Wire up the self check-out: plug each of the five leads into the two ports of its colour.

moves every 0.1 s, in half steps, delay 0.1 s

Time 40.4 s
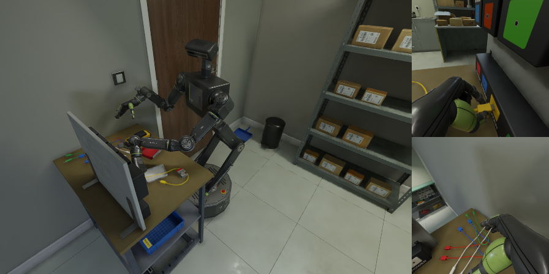C537 R369675535492563422401501511096t515488623i521606624m504606625r487607622l472604602e426696619 L404713429462578450423503563002t516464624i519439625m507455563r490457556l478458551e477678470

L489500494500498500500t505478491i502524489
L491500495
L491498495499498502500
L489498494
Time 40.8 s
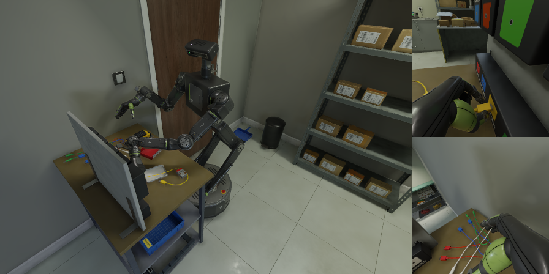C537 R369675535492563422401501511096t515488623i521606624m504606625r487607622l472604602e426696619 L403713429464578449421503561002t517463623i520438625m507455563r490457556l478458551e475676471

hold
Lt504480492i499526489
hold
L491498492500502503500
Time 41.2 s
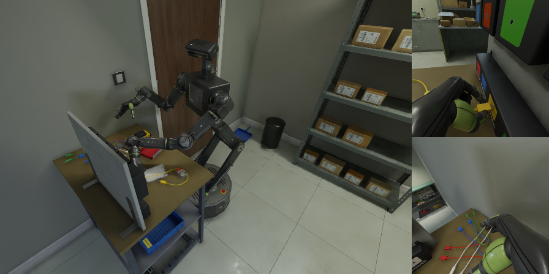C537 R369675535492563422401501511096t515488623i521606624m504606625r487607622l472604602e426696619 L402713429464578449421503561002t517463623i519438625m507455563r490457556l478458551e474676472

L486500491502500501500
L484500492500498500500t506480492i502526489
L484500495499498502500
hold
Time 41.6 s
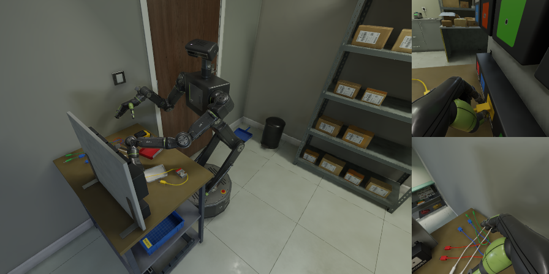C537 R369675535492563422401501511096t515488623i521606624m504606625r487607622l472604602e426696619 L401713428465578448419503559001t516462623i516437625m507455563r490457556l478458551e472674473

Lt507481493i504525490
hold
L491500495
L491500492
hold
L491500492t503480491
hold
L491500492
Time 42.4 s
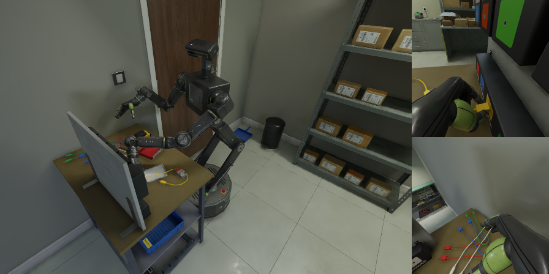C537 R369675535492563422401501511096t515488623i521606624m504606625r487607622l472604602e426696619 L401713428465578448419503559001t515462623i515436625m507455563r490457556l478458551e471674474

hold
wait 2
L492500494
L491500492
L489500491
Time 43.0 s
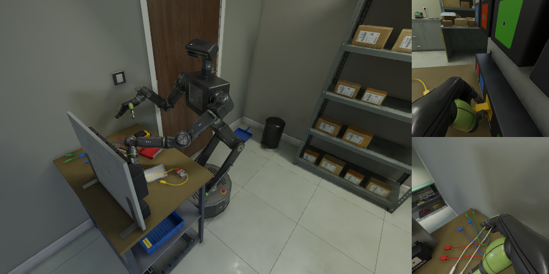C537 R369675535492563422401501511096t515488623i521606624m504606625r487607622l472604602e426696619 L401713428465578448419503559000t513461622i515436625m507455563r490457556l478458551e471673474

Lt506482493i505527490
L496500492500506503500t505482492
L504500495500510503500
L508500496500510500500
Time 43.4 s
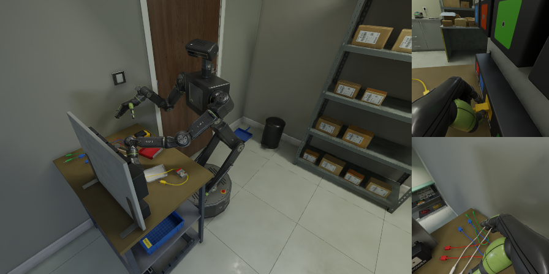C537 R369675535492563422401501511096t515488623i521606624m504606625r487607622l472604602e426696619 L401712428465578449420503559000t513461622i515435626m507455563r490457556l478458551e472674473

L510498498500508500500
L508498499t503478491i504525490
L506498499
Lt502480492i504520493
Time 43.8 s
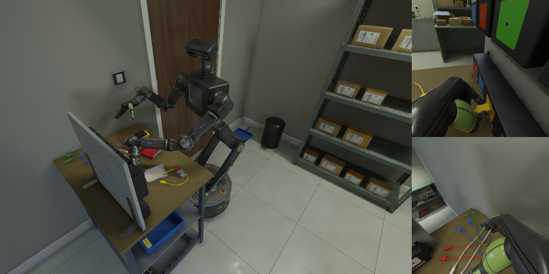C537 R369675534492563422401501511096t515488623i521606624m504606625r487607622l472604602e426696619 L402713428462578451423502563002t515464623i515438625m507455562r490457556l478458551e476677470

Lt500487495i502512496l501500499
Lt500490497i501510497
Lt500488496i501511496l501500500
L506500499t500489496i502510497
L507500498
Lt500487496i502511497
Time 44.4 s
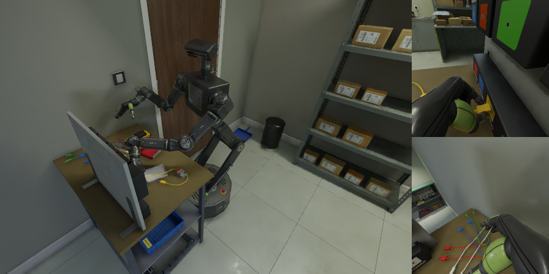C537 R369675535492563422401501511096t515488623i521606624m504606625r487607622l472604602e426696619 L402713428462578451423502564003t515465624i516438625m507455562r490457556l478458551e476677470

Lt500484495i502513496
Lt500482493i502515495
Lt500479492i502517494
Rm500499500 Lt501478491i503519493
Ri498500500m500485500r500492501l500499501
Ri496500500m500453485r500462496l502480507
Ri495500500m501445465r502437471l505448498 Li502518493
